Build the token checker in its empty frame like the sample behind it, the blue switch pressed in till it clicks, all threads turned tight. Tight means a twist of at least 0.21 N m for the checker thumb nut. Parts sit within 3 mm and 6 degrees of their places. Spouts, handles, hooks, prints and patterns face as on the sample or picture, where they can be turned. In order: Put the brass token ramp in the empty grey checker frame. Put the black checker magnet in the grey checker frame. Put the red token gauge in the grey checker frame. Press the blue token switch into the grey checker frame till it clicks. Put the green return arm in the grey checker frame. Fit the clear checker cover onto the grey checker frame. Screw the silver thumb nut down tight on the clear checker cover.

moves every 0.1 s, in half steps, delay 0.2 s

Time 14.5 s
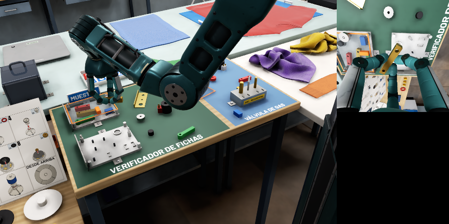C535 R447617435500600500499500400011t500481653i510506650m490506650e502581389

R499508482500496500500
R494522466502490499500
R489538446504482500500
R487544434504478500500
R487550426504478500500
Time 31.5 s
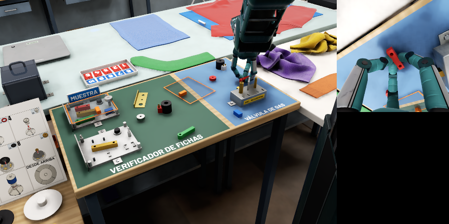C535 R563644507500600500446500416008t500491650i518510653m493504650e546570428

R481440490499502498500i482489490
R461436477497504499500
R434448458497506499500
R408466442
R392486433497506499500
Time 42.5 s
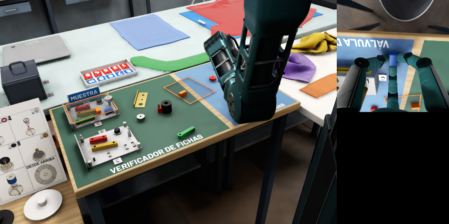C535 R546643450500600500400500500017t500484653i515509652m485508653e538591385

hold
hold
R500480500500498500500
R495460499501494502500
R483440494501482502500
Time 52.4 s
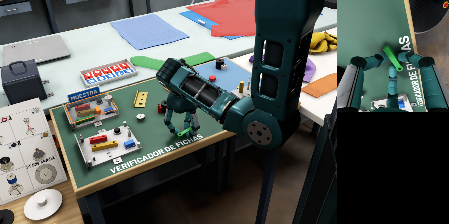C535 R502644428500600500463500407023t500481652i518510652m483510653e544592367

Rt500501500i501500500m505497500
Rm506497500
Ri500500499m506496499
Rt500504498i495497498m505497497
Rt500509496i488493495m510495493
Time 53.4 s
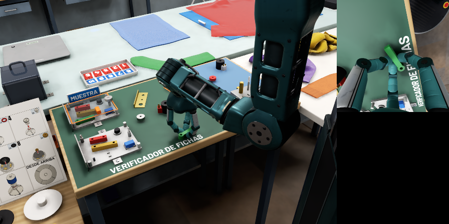C535 R502644428500600500463500407008t500491650i517510653m493504651e544592367

R498482501t500513493i475486485m519489486
R496462500t500515491i473484482m521488483
R483442494499502498500i472484482m521488483
R467438487497504499500
R436446477497506499500
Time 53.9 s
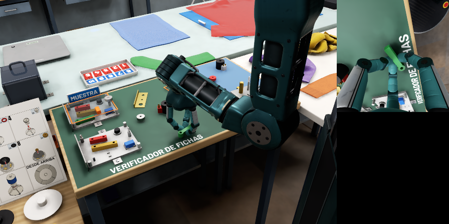C535 R501640428499600500463500407006t500492650i517510653m494503650e543592367

R409464467498506501500
R392482461501506506500
R387494457503508512500
R386498455502508515500
R387500457500506516500
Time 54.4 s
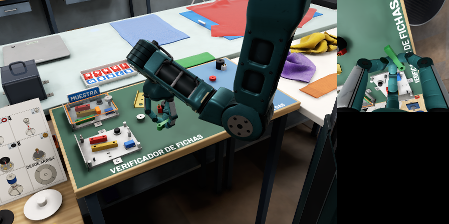C535 R484629421498600500459499409006t500493649i517510653m494503650e532592375

R391502460496506514500
R397504463495506512500
R406508467493506508500
R418514471493504504500
R440524480492502498500
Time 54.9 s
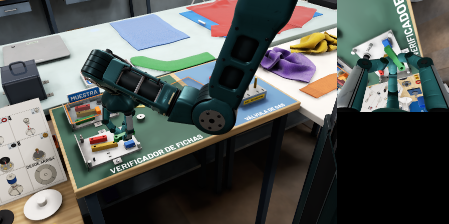C535 R455629410487599500453494412006t500493649i517510653m494503650e516588377

R459534485493502492500
R477536493492502482500
R487528498489502474500
R497516502491500480500
hold
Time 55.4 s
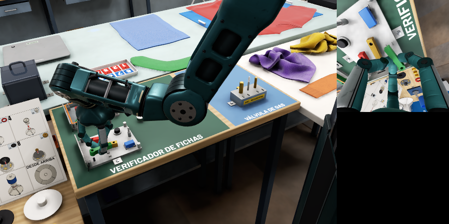C535 R441637404495600493450492414006t500493649i517510653m494503650e498580379

R503500501
hold
hold
hold
R498502501500502500500
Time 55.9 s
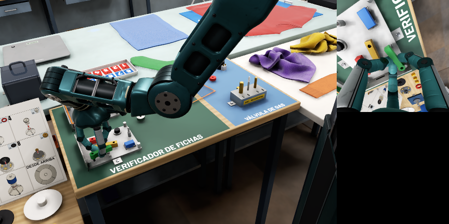C535 R441638404501600490450492414006t500493649i517510653m494503650e496579380

R501502502498502501500
R504504502498502504500
R503506501
R500508500
R500510500
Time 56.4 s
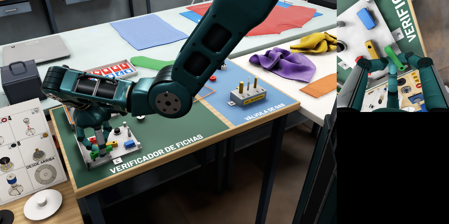C535 R441639404500599490449491415006t500493649i517510653m494503650e496580380

R500510500
R500510500
R500510500
R500500500
hold
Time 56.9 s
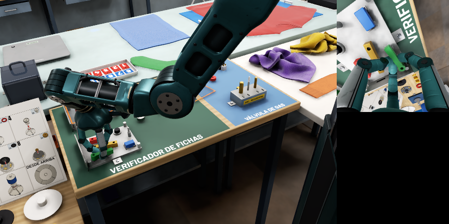C535 R441641404499599489449490415006t500493649i517510653m494503650e497580380

hold
hold
hold
hold
R500494500
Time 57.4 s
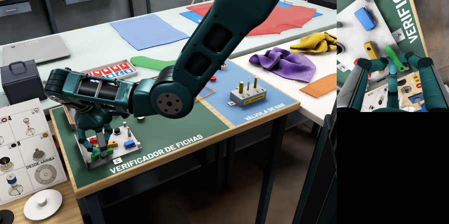C535 R441640404499599489449490415005t500493649i517510653m494503650e497580380

R500488500
R500486500
R500486500
hold
R500498500
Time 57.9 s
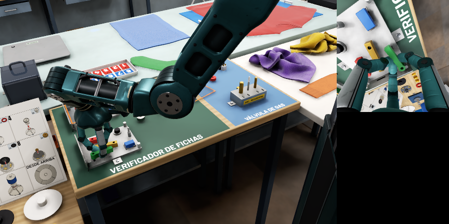C535 R441639404499599489449491415005t500493649i517510653m494503650e497580380

R500502500
R500502500
hold
hold
R500500500500506496500
R498500504500516488500
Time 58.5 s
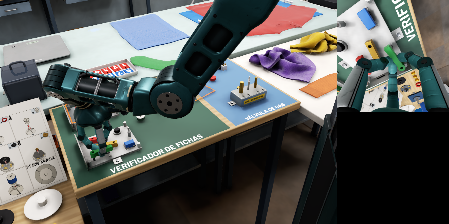C535 R441638404499599489449491415005t500493649i517510653m494503650e497580380

R496500505499518487500
R496502505
R498506501501502497500
R500508500
R502510499
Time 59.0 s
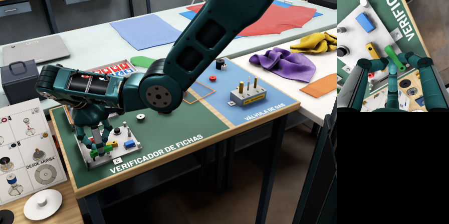C535 R441638405505599489440494420005t500493649i517510653m494503650e491576382

R502510499
R500510500
R500512500
R500514500
R500512500
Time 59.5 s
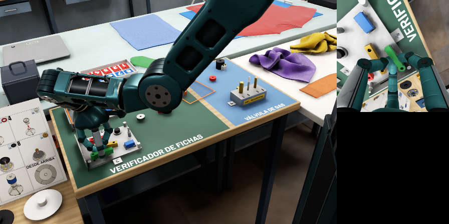C535 R441640405505599490441495420005t500493649i517510653m494503650e491576382

hold
R500502500
hold
hold
Rt500511493i474485484m518490487
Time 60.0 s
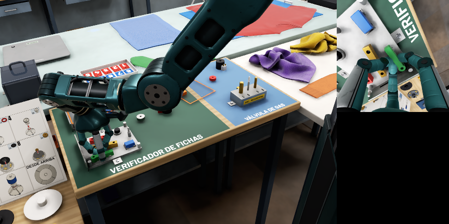C535 R441643405506599489441495420005t500493649i517510653m494503650e491576382

Rt500500498i485492492m505497495
Rt500488502i499499498m491505501
Rt500484503i504502500m485509503
R500500500t500483504m484509504
Rt500486504i504502501m487507503
Rt500489503i502501500m490506502
hold
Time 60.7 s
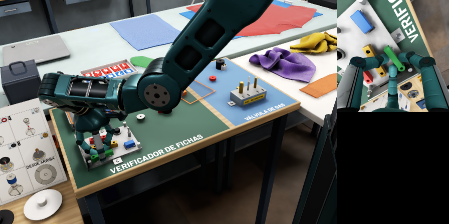C535 R441642405505599490441495420023t500480651i519511652m484509651e491576382

Rm494504502
Rt500499500i497498499m501500500
Rt500501500m502499500
Rt500502500
hold
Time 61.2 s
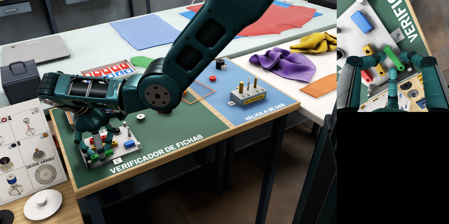C535 R441642405505599490441495420032t500475652i520512652m479512652e491576382

R500498500502500508500t500502499i498499499m503498499
R502482499509500523500t500501500m502499500
R508464507512500528500i499500500
R521448520509498520500t500498501i501501501m499501501
R536450542507496508500t500496501i504503501m496502501
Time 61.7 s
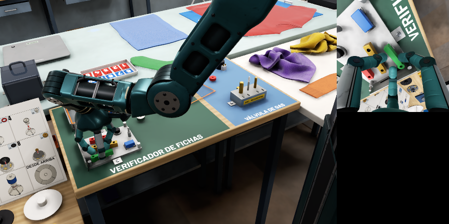C535 R441640405495600494441492420026t500478651i518510651m482511651e496579381

R553466567507494500500t500496501i505503501m495503501
R564484583506492494500t500496501
R571494593502492487500t500498500
R573498597498492485500
R574500596496492486500
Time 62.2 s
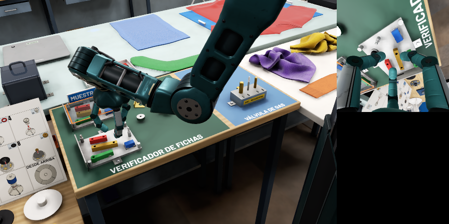C535 R452631420492600499446495416036t500473653i523513652m477513652e507585382

R576500595497492488500
R574500596497492490500
R574500596499492494500
R573500594502490499500
R575500593505490501500
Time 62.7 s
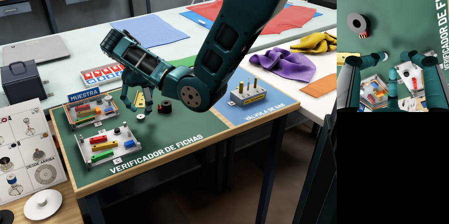C535 R472631446502600495451497413037t500473652i523513653m477513653e512585391

R575500593505492501500
R573500589505492501500
R565500585504492502500
R560504576504494502500
R553506567504494502500
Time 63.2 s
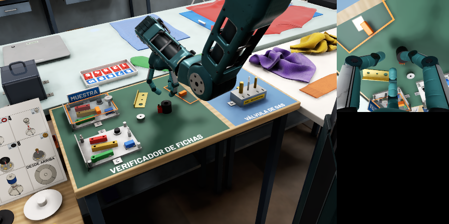C535 R490631470502600498459499409037t500473652i523513653m477513653e518584400

R541514550
R527524535503496501500
R516522519
R506512506
hold
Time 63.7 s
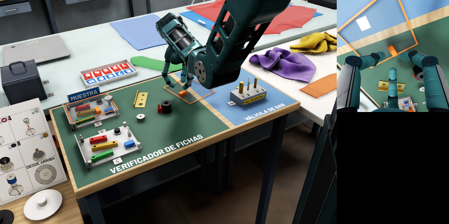C535 R501635484500600499463499407037t500473652i523513653m477513653e522581408

hold
R500512500
R500524500
R500530500
R500528500t500502500i499499500m501499500
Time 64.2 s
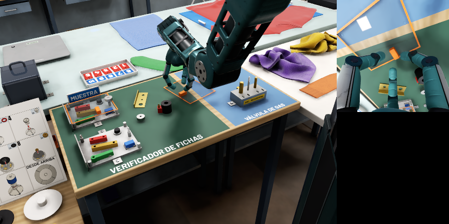C535 R501637484500600500463500407037t500473652i523513653m477513653e522581408

R500522500t500503499i496497498m505497498
R500516500t500501500i499499500m501499500
R500510500
hold
hold
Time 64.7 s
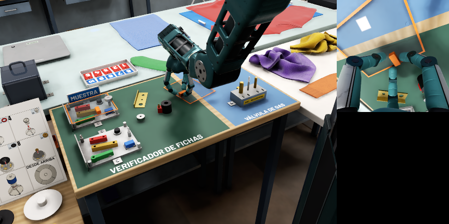C535 R501643485500600500463500407032t500475652i521512652m479512652e522581408

Rt500502500i498499500m502499500
Rt500504500i496498500m504498500
Rt500504500i496498500
Rt500504500i496498500m504498500
Rt500504500i496497500m504498500
Rt500504500i496497500m504498500
Rt500504500i498499500m504497500
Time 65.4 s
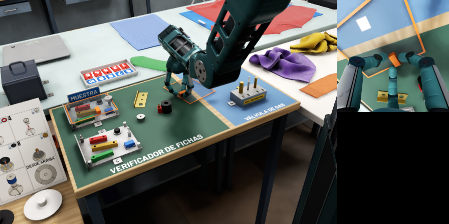C535 R501643485500600500463500407025t500479652i518510653m482510652e522581408

Rt500504498i494496497m506497497
Rt500513493i481489489m518490489
Rt500518490i475486484m523487484
Rt500516492m521488486
hold
Rt500513493i475485484m519489487
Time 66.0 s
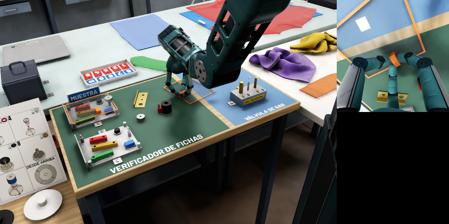C535 R501643485500600500463500407014t500486650i516509652m488507651e522581409

Ri474485483m520489486
Rt500513492
R500496500t500514492i473484482m521488485
R499480498501498502500t500514491i472484481
R497460495503494501500t500514491i471483480m521488484
R489440481502482499500t500514492m521488484
R475432461501468497500t500515491i469482477m522487482
